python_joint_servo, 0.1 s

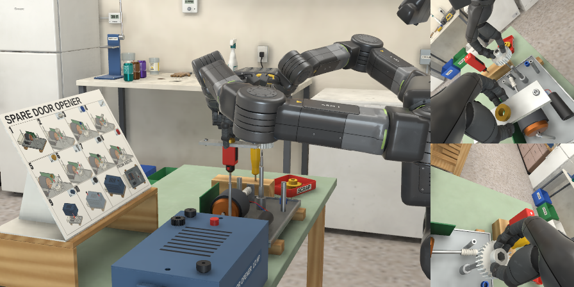R joints 119 48 -108 116 -110 88 -84, 479 -226 261, 0 0 -100, 88 -48 0, 21, tips 16 27 124, 25 62 125, 7 65 126, -10 43 56, -22 42 51. L joints 99 16 -82 71 114 -70 -37, 512 -42 278, 0 0 -100, 0 100 0, 34, tips 14 -22 124, 24 -71 125, 6 -71 125, -10 -43 56, -22 -42 51. Torso joints 297. Base. Camera 11 1463 630, 33 -92 -22, -94 -34 0
right.servo_j([2.082, 0.835, -1.879, 2.029, -1.918, 1.537, -1.469])
right.gripper.move(0.021)
right.move_thumb(0.016, 0.027, 0.124)
right.move_index(0.025, 0.062, 0.125)
right.move_middle(0.007, 0.065, 0.126)
right.move_ring(-0.010, 0.043, 0.056)
right.move_little(-0.022, 0.042, 0.051)
left.servo_j([1.721, 0.284, -1.436, 1.234, 1.993, -1.229, -0.639])
left.gripper.move(0.034)
left.move_thumb(0.014, -0.022, 0.124)
left.move_index(0.024, -0.071, 0.125)
left.move_middle(0.006, -0.071, 0.125)
left.move_ring(-0.010, -0.043, 0.056)
left.move_little(-0.022, -0.042, 0.051)
torso.move(0.297)
base.move(0.000, 0.000, 0.000)

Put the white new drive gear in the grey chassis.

right.servo_j([2.013, 0.844, -1.912, 2.056, -2.000, 1.498, -1.418])
right.gripper.move(0.007)
right.move_thumb(0.017, 0.049, 0.117)
right.move_index(0.022, 0.053, 0.122)
right.move_middle(0.006, 0.053, 0.121)
right.move_ring(-0.010, 0.044, 0.056)
left.gripper.move(0.019)
left.move_thumb(0.017, -0.056, 0.112)
left.move_index(0.022, -0.053, 0.120)
left.move_middle(0.005, -0.053, 0.118)
left.move_ring(-0.010, -0.042, 0.056)
left.move_little(-0.022, -0.041, 0.052)
